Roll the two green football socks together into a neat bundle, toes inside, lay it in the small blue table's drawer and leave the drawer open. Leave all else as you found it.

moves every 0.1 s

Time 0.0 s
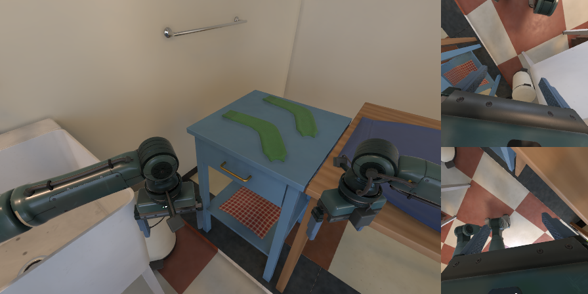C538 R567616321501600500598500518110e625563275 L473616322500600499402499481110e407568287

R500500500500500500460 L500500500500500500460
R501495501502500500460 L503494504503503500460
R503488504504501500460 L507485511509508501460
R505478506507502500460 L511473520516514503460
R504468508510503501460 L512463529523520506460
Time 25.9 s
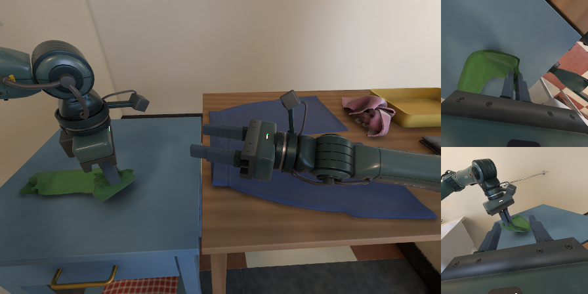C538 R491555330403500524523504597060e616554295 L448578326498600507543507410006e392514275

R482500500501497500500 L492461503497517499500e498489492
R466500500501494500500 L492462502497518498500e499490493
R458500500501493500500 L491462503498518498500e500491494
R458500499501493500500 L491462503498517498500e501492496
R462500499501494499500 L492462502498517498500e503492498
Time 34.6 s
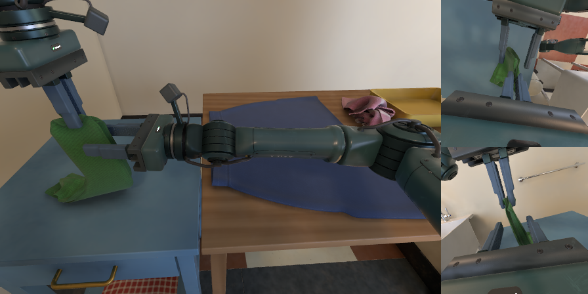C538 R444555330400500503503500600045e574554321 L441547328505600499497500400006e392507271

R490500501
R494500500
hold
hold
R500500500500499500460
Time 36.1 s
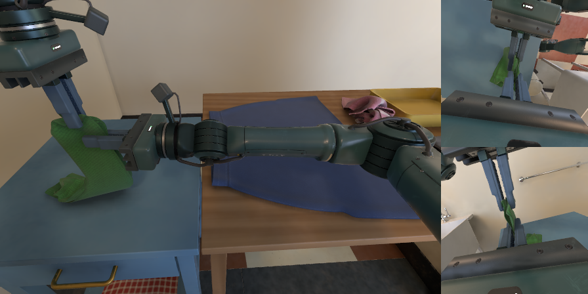C538 R441555330400500502502500600004e571554321 L441547328505600499497500400006e392507271

L500500500500500500514
hold
hold
hold
L500500500500500500515
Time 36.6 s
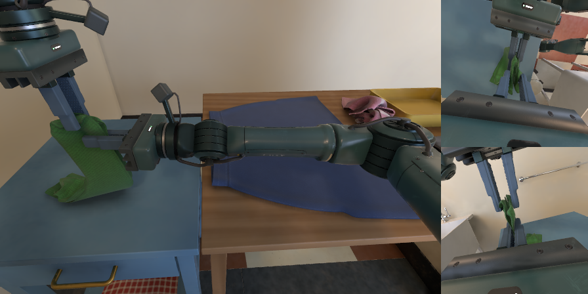C538 R441555330400500502502500600004e571554321 L441547328505600500497500400020e392507271

L500499500
L499497500500500500540
L493494501500500500540
R500500500499500500500 L485492501500500500540
R500500500484500500500 L479493501500500500540
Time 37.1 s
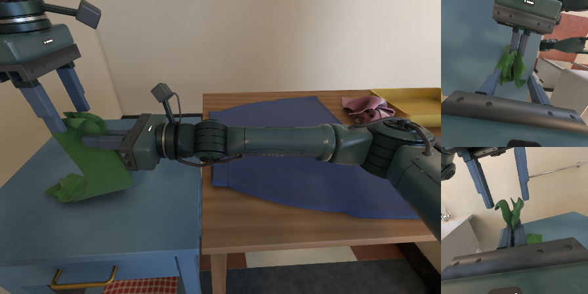C538 R441555330400500502502500600004e571554321 L438545329505600499497500400062e392507270

R500500500463500501500 L476496501500500498540
R500500500451500501500 L474502502500500497534
R500500500447500502500 L471508503500500496500
R500500500447500502500 L470511503500500495500
R500500500447500501500 L471511503500500494500
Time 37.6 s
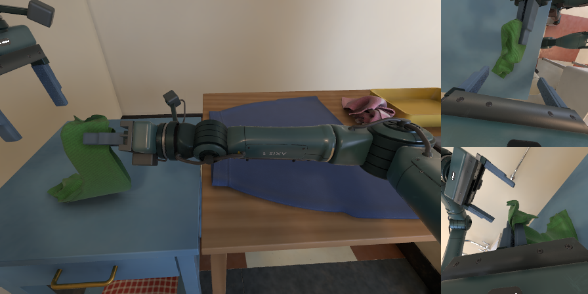C538 R441555330400500503502575566004e571554321 L424547330512599500497500400105e385512265

R500500500448500501500 L480508503
R500500500449500502500e501496501 L491504502500500499500
R500500500449500502500 L499501500
R500500500448500502500
R500500500447500502500
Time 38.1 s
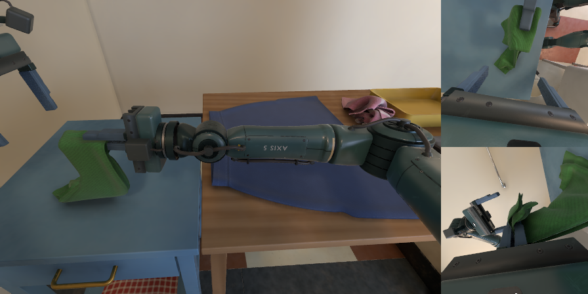C538 R441555330400500503500599485004e571555321 L418549330515599500497500400105e383515264

R500499500447500502500
R500500500447500501500
R500501500447500501500
R500500500447500502500
R500500500447500502500
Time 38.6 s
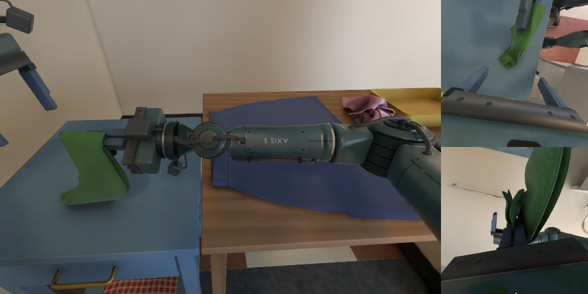C538 R441555330400500503497541409004e571554321 L419549330515599500497500400105e383515264

R500500500447500502500
R500500500447500502500
R500500500447500502500
R500500500448500501500
R500500500448500501500
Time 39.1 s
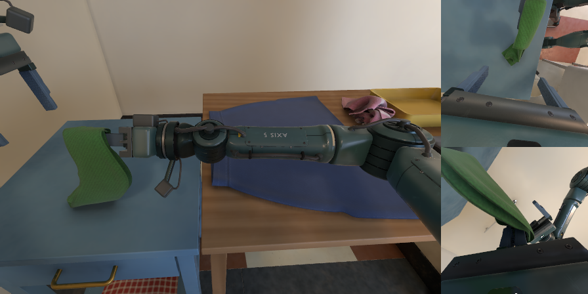C538 R441555330400500503497447416004e571554321 L419549330515599500497500400105e383515264

R500500500447500502500
R500500500447500502500
R500500500447500502500
R500500500447500502500
R500500500447500502500
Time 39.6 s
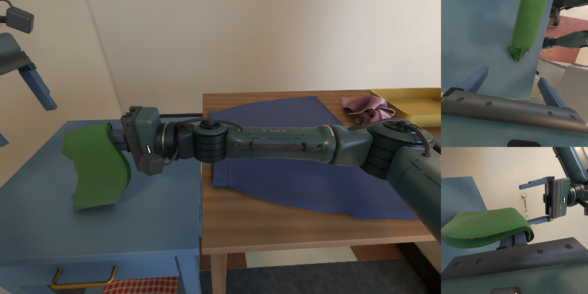C538 R441555330400500503500400508004e571554321 L419549330515599500497500400105e383515264

R500500500447499501500
R500500500447499501500
R500500500447500502500
R500500500447501502500
R500500500447500501500
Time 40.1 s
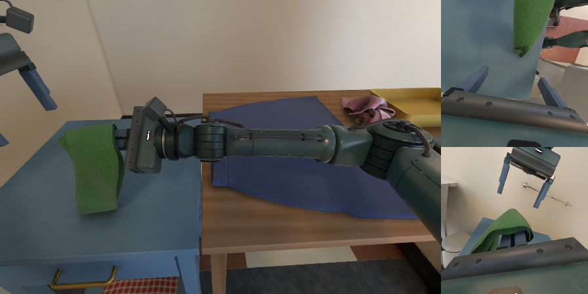C538 R441555330400500503503452588004e571555321 L419549330515599500497500400105e383515264

R500500500447499501500
R500500500447500502500
R500500500448500502500
R500500500447500502500
R500500500447500501500
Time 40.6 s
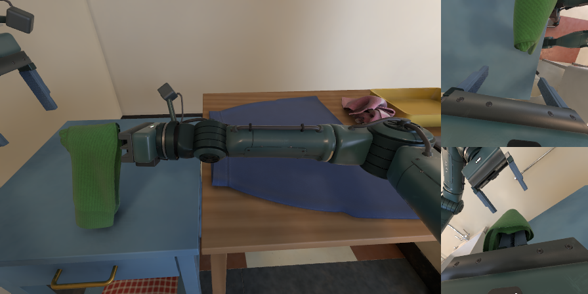C538 R441555330400500503502538593004e571554321 L419549330515599500497500400105e383515264

R500500499447500501500
R500500500447500502500
R500500500447500502500e499519496
R500500500447500502500e501511498
R500500499447499502500e500493501
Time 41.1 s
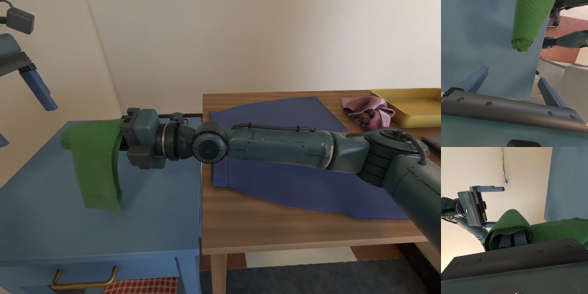C538 R441556330400500503500600509004e571558321 L419549330515599500497500400105e383515264

R500499500447500501500 Le501497499
R500500500447500501500
R500500500447500502500
R500501500447500502500
R500500500447500501500
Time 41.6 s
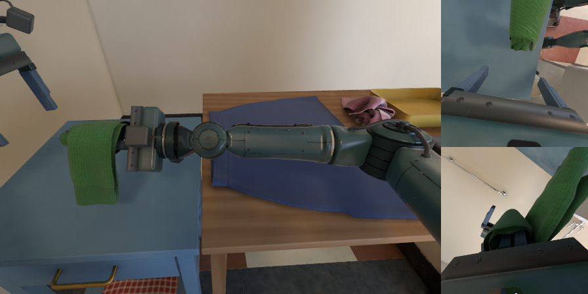C538 R441555330400500503498562422004e571555321 L419549330515599500497500400105e383514263

R500500500447500501500
R500500500447500502500
R500500500461500501500
R500500500482500500500
hold
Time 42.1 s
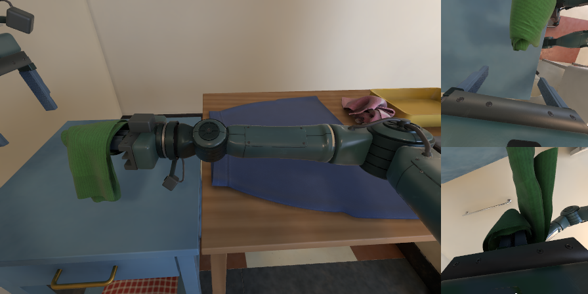C538 R441555330400500503497492400004e571554321 L419549330515599500497500400105e383514263

hold
hold
hold
hold
hold
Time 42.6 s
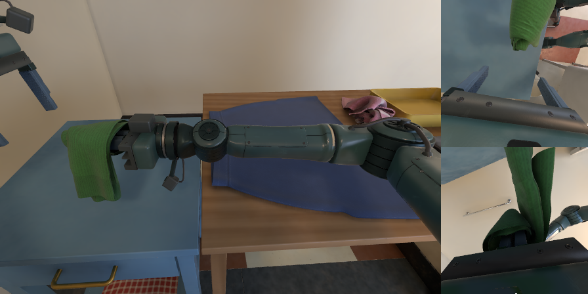C538 R441556330400500503497492400004e571554321 L419549330515599500497500400105e383514263

hold
hold
hold
hold
hold
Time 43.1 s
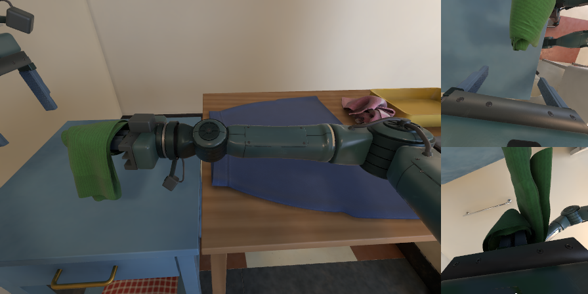C538 R441556330400500503497493400004e571554321 L419549330515599500497500400105e383514263

hold
R500499500481500501500
R500499500463500501500 L502501500
R500500500456500501500 L512508500
R500500500455500501500 L523515500
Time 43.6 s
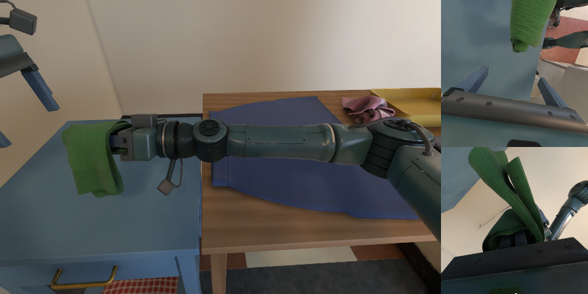C538 R441555330400500502498452413004e571554321 L421550330515599500497500400105e383514264

R500500500455500502500 L527518500
R500500500458500501500 L526518499
R500500500474500501500 L523517499
L519516499
L516515500
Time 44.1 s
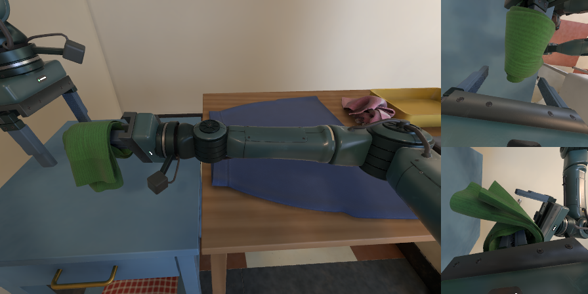C538 R441555330400500503499412452004e571555321 L433560330515599499497500400105e385516268

R500500500500500500500 L514514500
L509509499
hold
hold
L500499500500500500460
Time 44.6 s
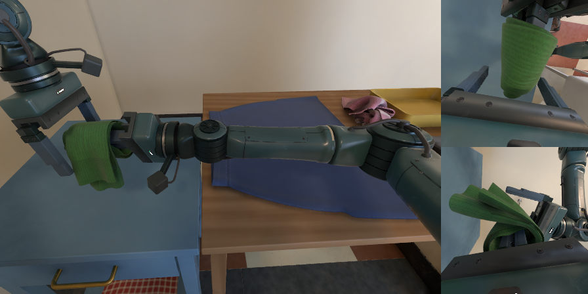C538 R441555330400500503499412452004e571555321 L437563330515599500497500400105e386517269

L500500500500500500460
L500500500500500500460
L500500500500500500460
L500500500500500500460
L500500500500500500460
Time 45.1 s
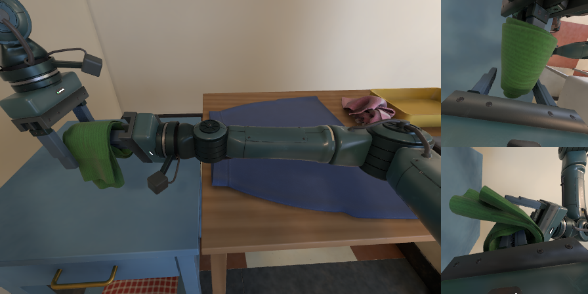C538 R441555330400500503499412452004e571555321 L437563330515599500497500400073e386517269

L500500500500500500460
L500500500500500500460
L500500500500500500460
L500500500500500500490
L500500501500500500490
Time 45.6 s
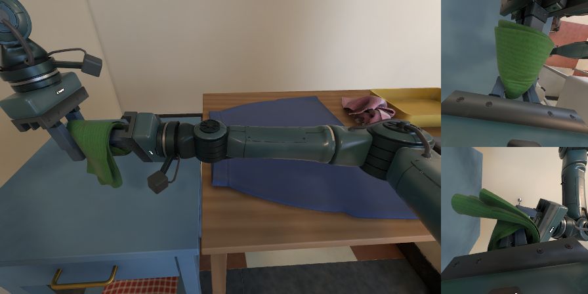C538 R441555330400500503499412452004e571555321 L437563330515599499498500400028e386517269

L500499501500500500490
L500499501500500500490
R499500497 L501499501501500499490
L501500501501500499490
L501500501500500500490
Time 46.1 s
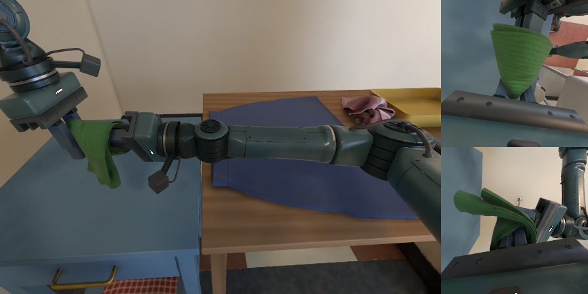C538 R442555330400500503499412452004e571555321 L437563329515599499497500400020e385517269

L502500501500500500490
L502499501501500500490
L501499501501500500491
hold
hold
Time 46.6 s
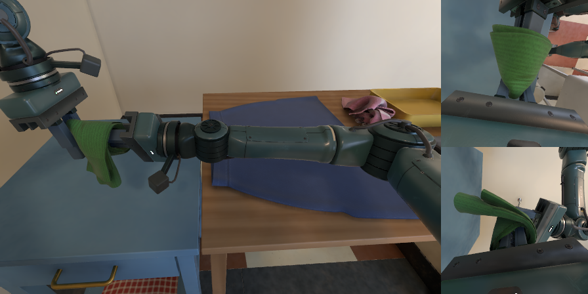C538 R442555330400500503499413452004e571555321 L437563329515599499497499400018e386517269

hold
hold
hold
hold
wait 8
R498501497499499499510
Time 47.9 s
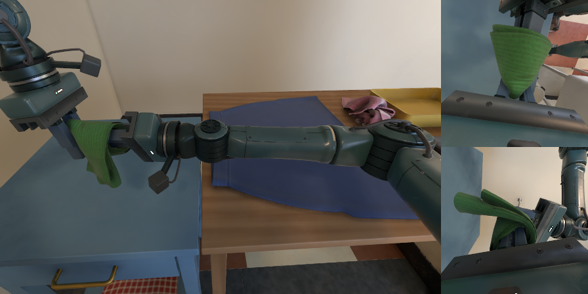C538 R442555330400500503499413452004e571555321 L437563329515599499497499400018e386517269

R498501497499499499507
R498500497499499500500 L502499501501500499492
L502499502501500499492
L502500502501500500492
hold
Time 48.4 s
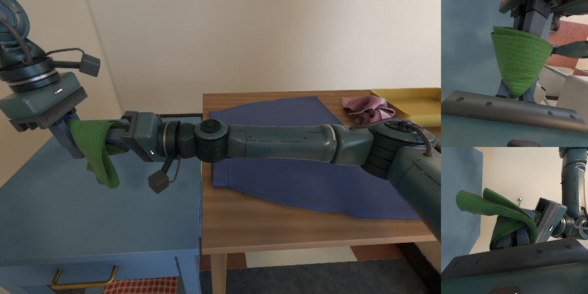C538 R442555331400500504498412452010e571554321 L437563329515599499497500400016e385517269

R502500497
R509500496 L502499501
R516500496
R521500496 L500500502500499500493
R525500498 L499500501500499500493
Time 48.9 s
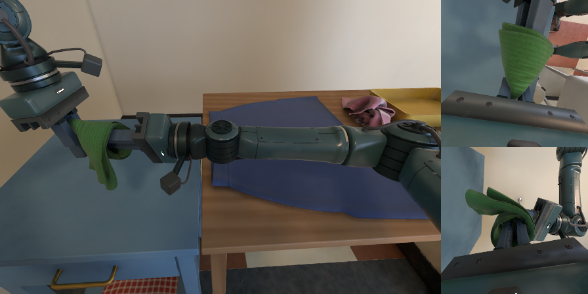C538 R448555330400500503498412452011e577554320 L438563330515599499497500400013e386517270

R528500499 L499500500500500500494
R531500499
R533500499 L500500500500500500500
R534500499
R534499500
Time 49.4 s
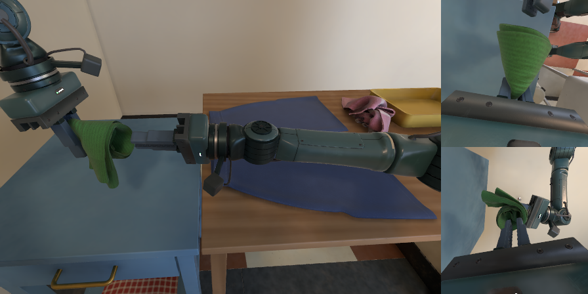C538 R464555329400500503499412453011e593555313 L437563330515599499498500400013e386517269

R526500500e522506485
R512500499
hold
L500500500
hold
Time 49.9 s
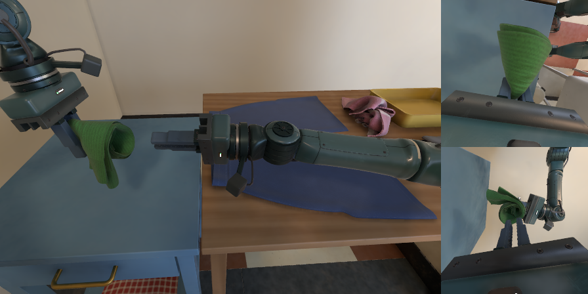C538 R471555329400500503499412453011e599556309 L437563330515599499498500400013e386517269

hold
hold
hold
hold
hold
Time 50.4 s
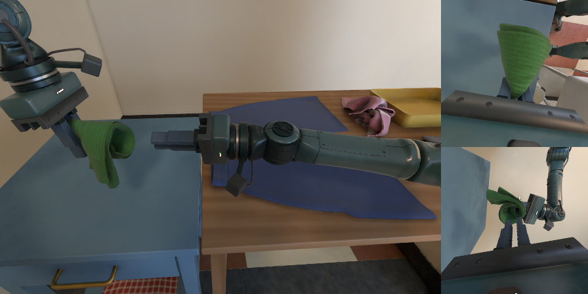C538 R471555329400500503499412453011e599556309 L437563330515599499498500400013e386517269

hold
hold
hold
B499500502
B494499509
R500500500 B485498522
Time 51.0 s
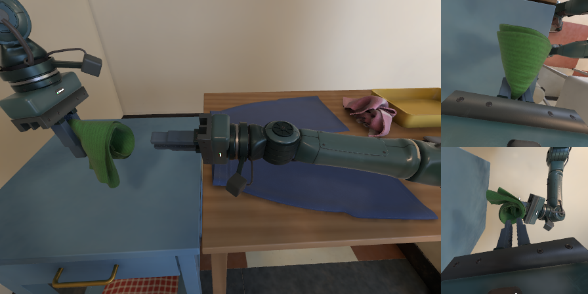C538 R471555329400500503499412453011e599556309 L437563330515599499498500400013e386517268

B475497536
B467495548
B461494558
B456492566
B452491572
